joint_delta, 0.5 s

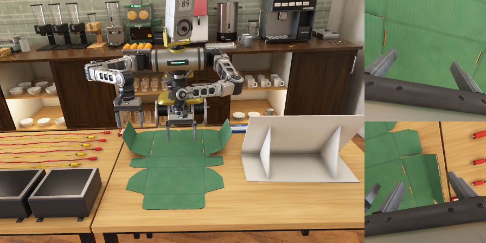R joints 94 43 -88 90 -92 90 -132, 514 -214 145, 12 0 -99, -2 -100 0, 89. L joints 78 14 -83 84 66 -88 68, 505 13 59, 23 0 -97, -2 -100 0, 110. Torso joints 357. Base. Camera 1588 48 702, -89 -2 -46, -1 100 -4

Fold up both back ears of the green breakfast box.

R434400478371392357489521 L508560523369502583325500 T505 B500500500
